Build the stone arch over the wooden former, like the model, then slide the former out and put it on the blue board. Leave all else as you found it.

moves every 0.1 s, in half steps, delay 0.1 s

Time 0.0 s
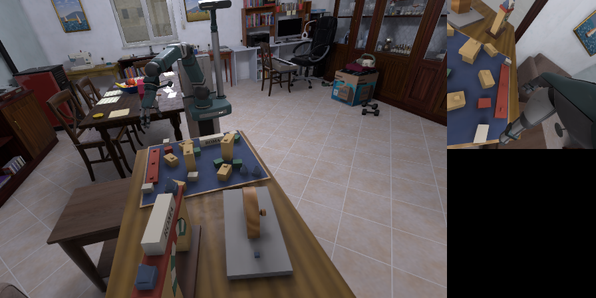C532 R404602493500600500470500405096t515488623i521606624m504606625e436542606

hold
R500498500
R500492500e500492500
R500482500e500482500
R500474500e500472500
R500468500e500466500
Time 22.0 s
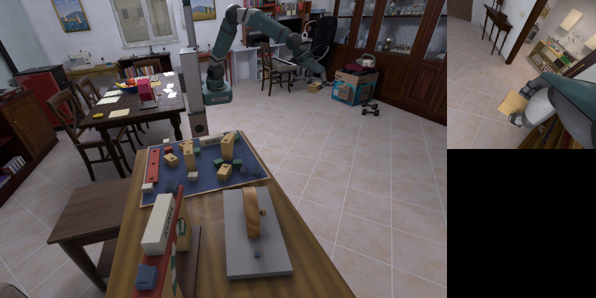C532 R608586524511599510568500427035t515521624i521571625m504571625e513503586

B500500562
B500500557
R500498500 B501500552
B501500546
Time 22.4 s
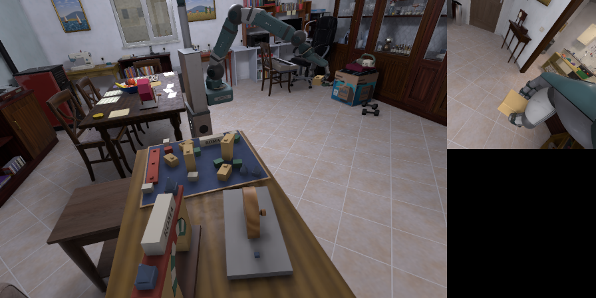C532 R622586553509599512581500441035t515521624i521571625m504571625e517503596

B500500540
R500498498 B500500534
B500500527
R500500500 B500500521
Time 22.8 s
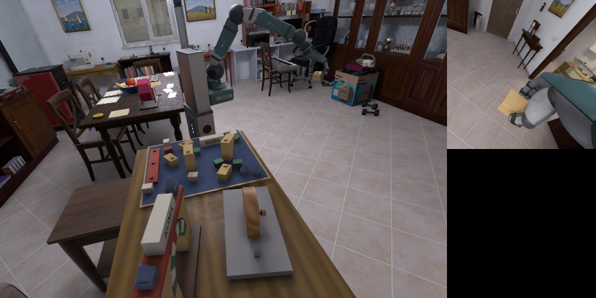C532 R628586575507599513588500452035t515521624i521571625m504571625e518503604

B500500514
R498498498 B500500508
hold
hold
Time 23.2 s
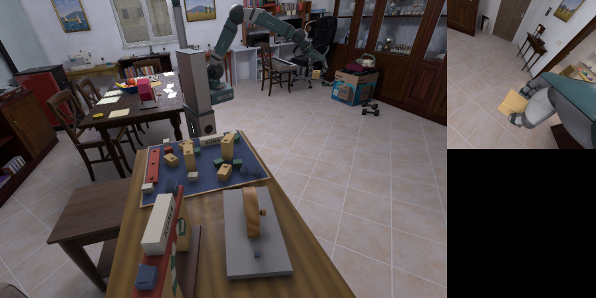C532 R629586581507599513590500456035t515521624i521571625m504571625e518503605

hold
B501500499
B503500496
B507500492
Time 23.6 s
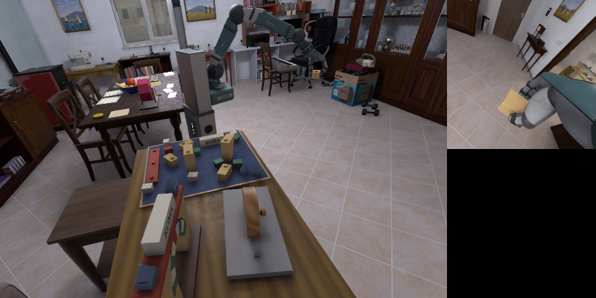C532 R629586581507599513590500456035t515521624i521571625m504571625e518503605

B512500487
B516500482
B520500478
R500498498 B523499474
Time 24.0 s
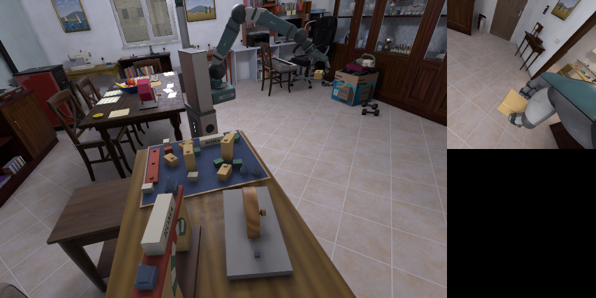C532 R632586577507599513588500452035t515521624i521571625m504571625e522503605

B527499469
B530499466
R500500500 B534499463
B538499458
